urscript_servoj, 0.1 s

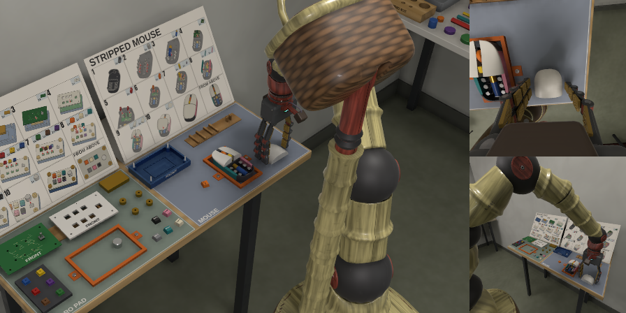R joints 21 15 27 90 0 48 -29, 572 -208 26, 0 0 -100, 15 -99 0, 78. Torso joints 46. Base. Camera -541 790 1327, 59 -46 -67, -57 -82 6
servoj([0.3654, 0.2665, 0.4694, 1.5644, -0.0043, 0.8342, -0.5102])
rq_move(104)
set_torso([0.046])
set_base([0.000, 0.000, 0.0000])

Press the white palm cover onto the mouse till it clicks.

servoj([0.3658, 0.2714, 0.4744, 1.5655, -0.0041, 0.8220, -0.5109])
set_base([0.000, 0.000, -0.0001])
